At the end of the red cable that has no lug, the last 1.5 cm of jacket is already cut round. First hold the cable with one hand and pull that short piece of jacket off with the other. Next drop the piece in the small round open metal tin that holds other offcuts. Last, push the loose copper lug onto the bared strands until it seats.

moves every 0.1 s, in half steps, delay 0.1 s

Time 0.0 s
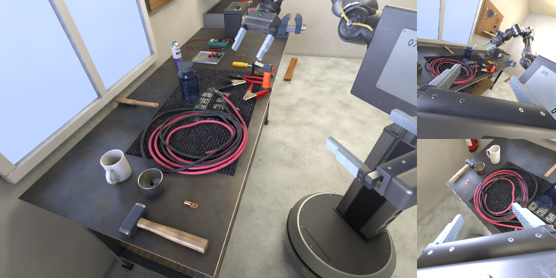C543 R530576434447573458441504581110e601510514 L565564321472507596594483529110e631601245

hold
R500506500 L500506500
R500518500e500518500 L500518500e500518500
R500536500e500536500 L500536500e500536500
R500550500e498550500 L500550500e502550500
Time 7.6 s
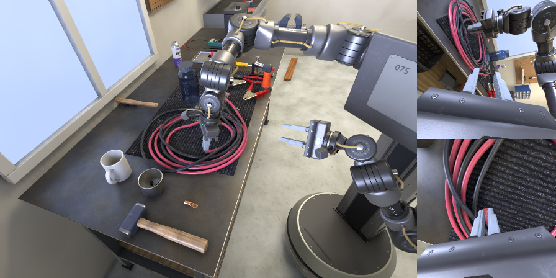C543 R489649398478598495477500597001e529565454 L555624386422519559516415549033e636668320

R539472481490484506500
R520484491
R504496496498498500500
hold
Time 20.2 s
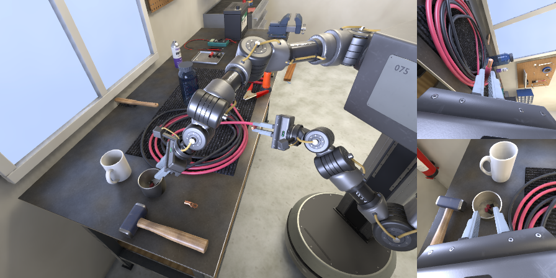C543 R454635360432573503498494600031e532571410 L534629401421519558516415550010e621660320

R611504475515530476500e545478403
R601506463510532486500e553486396
R584510448502534496500e559504394
R550514441492530508500e551520411
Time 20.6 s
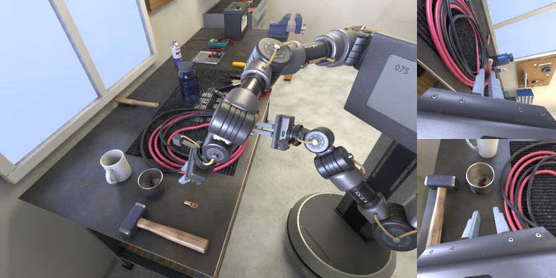C543 R474636355443580521516486598031e539567394 L534629401421519558516415550010e621660320

R516518442486522516500
R493516456485514518500
R489514468488508516500
R493506480492504510500
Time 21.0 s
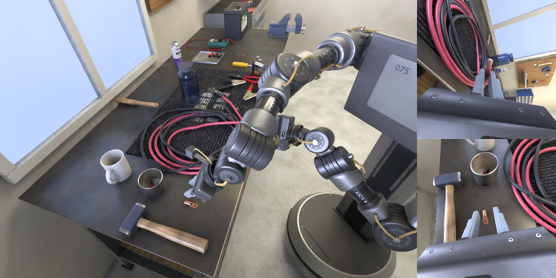C543 R478640345440577522531497595031e547572380 L534629401421519558516415550010e622660320

hold
hold
hold
hold
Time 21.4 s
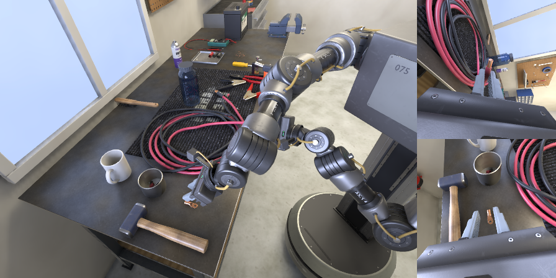C543 R477640343437575521532500595031e548574379 L534629401421519558516415550010e622660320

R496514502
R492532504500500500495
R486550506502498500500
R482556505500498500493
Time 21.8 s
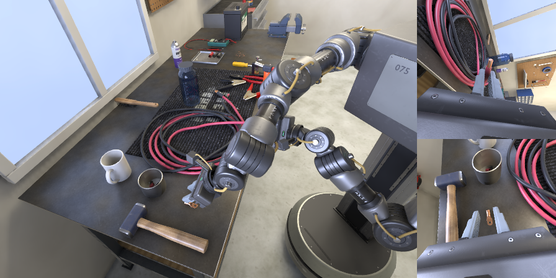C543 R476644343438575521532500595030e548576379 L534629401421519558516415550010e622660320

R486550504500498500500
R492538504
R498528500
R500524500
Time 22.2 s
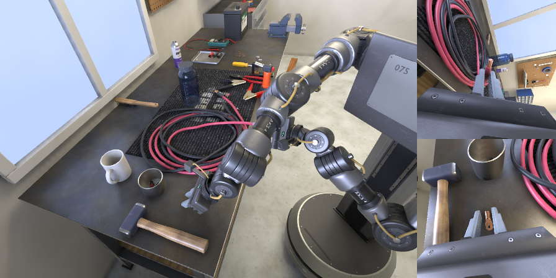C543 R473654344438575521531500595024e549584377 L534629401421519558516415550010e622660320

hold
R500504500500500500497
hold
R500500500500500500497
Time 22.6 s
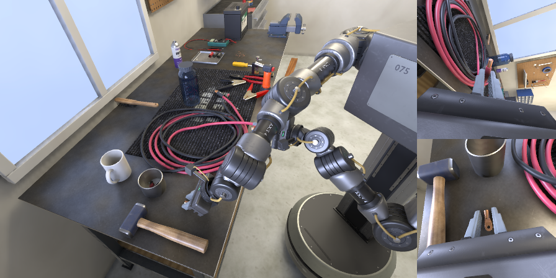C543 R473656344437575520531500595024e550586377 L534629401421519558516415550010e622660320

hold
R502500500500500500479
hold
hold
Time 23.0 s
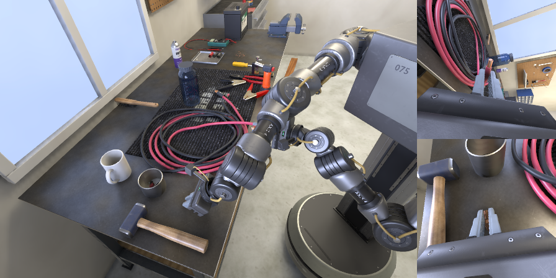C543 R473656344437575520531500595011e550586377 L534629401421519558516415550010e622660320

hold
hold
hold
R510484508500502500500
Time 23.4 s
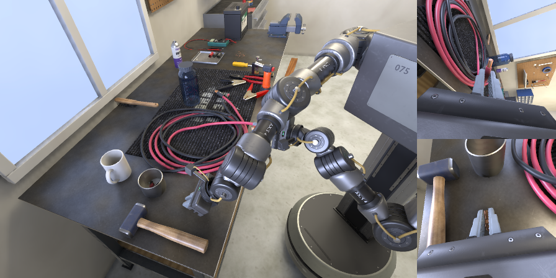C543 R473656344437575520531500595011e550586377 L534629401421519558516415550010e622660320

R521470519500504500500
R535454531498512498500
R549452537496522494500e481444531
R555458538492530490500e492444516
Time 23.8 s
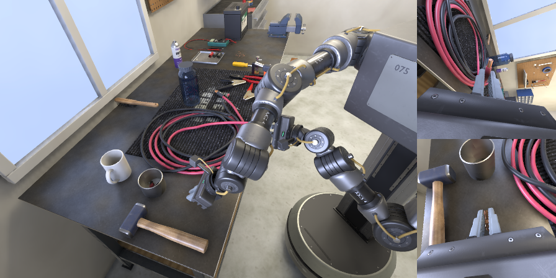C543 R478650348439576523536501593010e545580382 L534629401421519558516415550010e622660320

R559470536490534488500e498446508
R557480534490538486500e506448504
R557482536490538486500e506446506
R557482536490538486500e506448506
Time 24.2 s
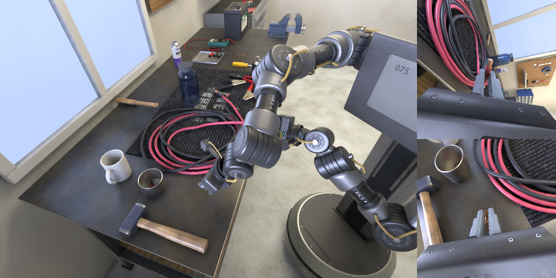C543 R489645355452582530556503583010e544569385 L534629401421519558516415550010e621660320

R559478536490538486500e502450514
R557478534490540486500e502454516
R555478532492540488500e501460518
R553480532494540488500e504462516
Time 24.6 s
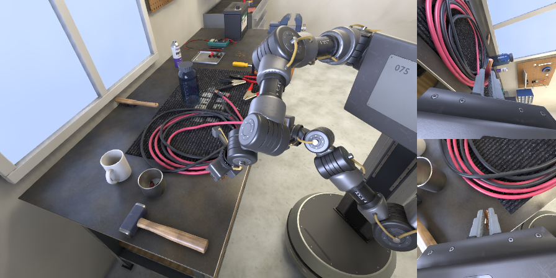C543 R500641362468588535576502566010e545559388 L534629401421519558516415550010e621660320

R551478530494540488500e504464516
R547474529496540490500e504466516
R543474529496540490500e504468514
R543474529498540490500e504468516
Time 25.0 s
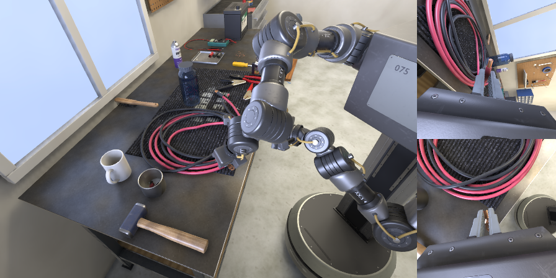C543 R509636368484591539590498543010e545551392 L534629401421519558516415550010e621660320

R543474527498540490500e501472518
R541474527498540492500e499472524
R539474525498540492500e501470524
R537474525500540494500e503470524
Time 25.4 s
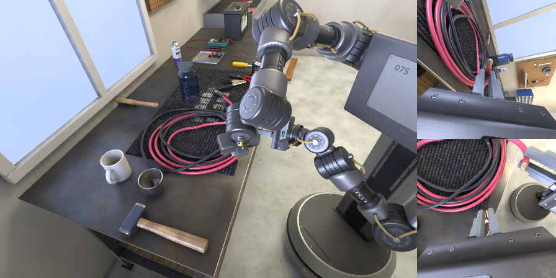C543 R517631374500592540598493517010e545545396 L534629401421519558516415550010e621660320

R535472525500540496500e503468522
R529472523502540498500e507468518
R521470521504538500500e510472512
R515472518508538504500e512476506
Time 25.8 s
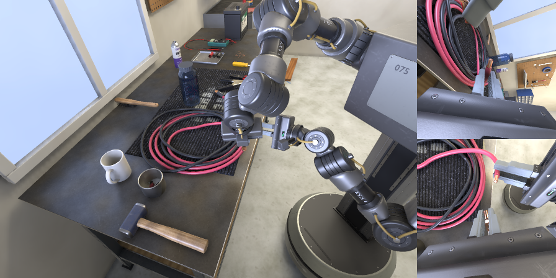C543 R523626379513591538599491490010e546539400 L534629401421519558516415550010e621660320

R511472518510538506500e514476502
R509472518510536506500e516476500
R511476518508534506500e512478506
R515490524506530506500e503480522
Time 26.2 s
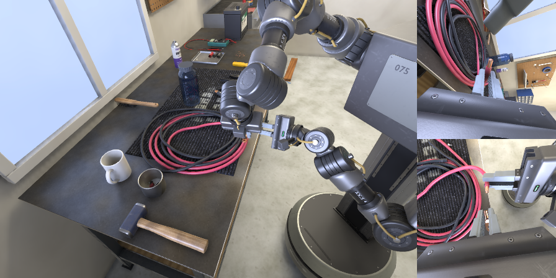C543 R526621383519590540593496464010e548534401 L534629401421519558516415550010e621660320

R521506533504524502500e495482536
R523516535502518500500e491488542
R519516529500512500500e489494540
R514512516
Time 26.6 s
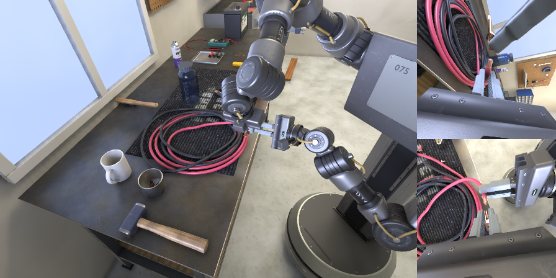C543 R529622389524589539587499450010e548530407 L534629401421519558516415550010e621660320

R506504504500502500500
hold
R500498498
hold
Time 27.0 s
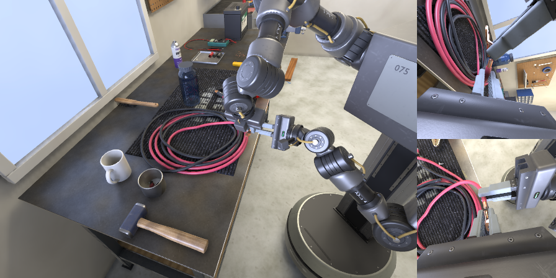C543 R530623390524589538586499449010e547530410 L534629401421519558516415550010e621660320

R502500502
R504500504
R504502504
R502502504502498500500
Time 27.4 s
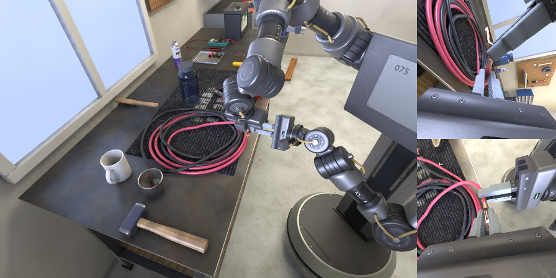C543 R531623390524589538586499449010e547530411 L534629401421519558516415550010e621660320

R502502504
R504502504
hold
R504500504
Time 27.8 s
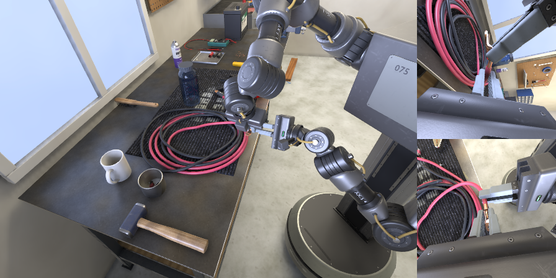C543 R531624391524589539586499450010e547530411 L534629401421519558516415550010e621660320

R504498504
R504496502
R504496502
R504496502498500502500
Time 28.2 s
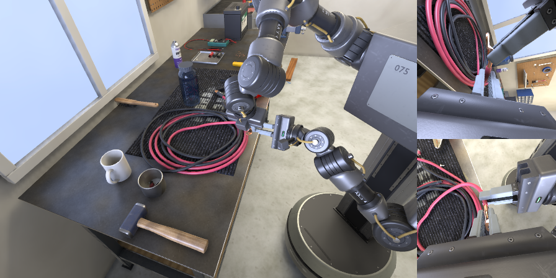C543 R531623392524589539586499449010e546530412 L534629401421519558516415550010e621660320

R502498504494500504500
R502500504488500506500
R504502506484500510500
R504502506480500511500
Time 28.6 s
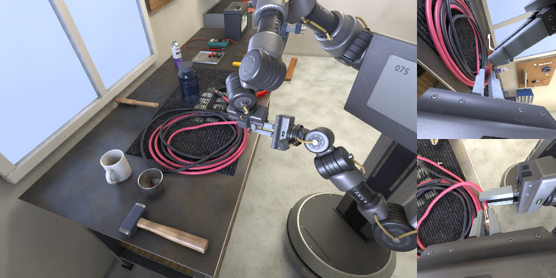C543 R532624393520592533586499450010e545529420 L534629401421519558516415550010e621660320

R504504506480500511500
R506504506482500511500
R506504504486500510500e490506558
R506504504490500506500
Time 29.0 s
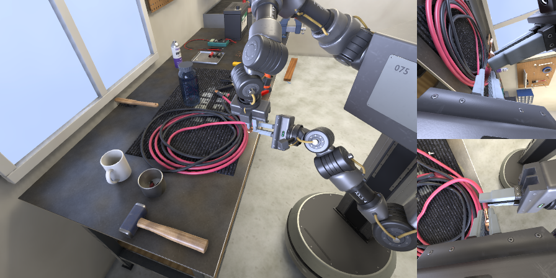C543 R532624394514597522586499450010e544528430 L534629401421519558516415550010e621660320

R506504506494500504500e489514532
R504504508
R506504508
R506504508
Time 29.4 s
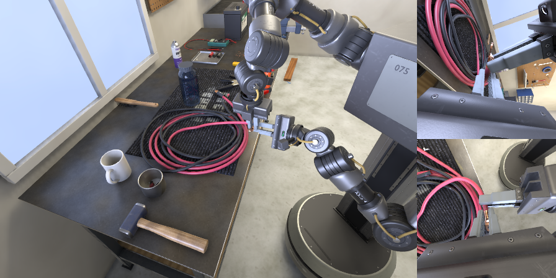C543 R533625395511598517586499450010e542530437 L534629401421519558516415550010e621660320

R508506508
R508506510
R508506510
R508506512
